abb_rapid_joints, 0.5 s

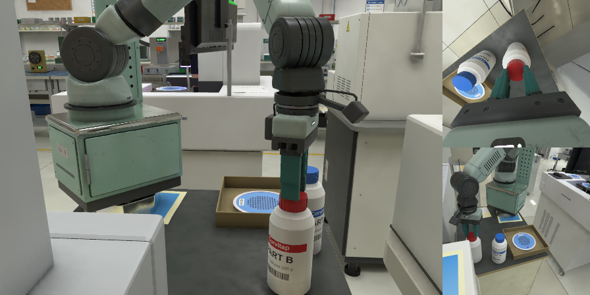R joints -43 50 -46 101 47 49 132, 486 73 182, 1 0 -100, 41 -91 0, 30. Camera 829 -372 410, -73 62 -28, 65 76 -1
MoveAbsJ [-43.5,49.9,-45.8,101.3,46.6,49.3,131.6], vmax, fine, tool0;
g_MoveTo 30.2;

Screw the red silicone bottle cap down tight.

MoveAbsJ [-43.8,49.9,-46.0,101.5,46.6,49.0,132.7], vmax, fine, tool0;
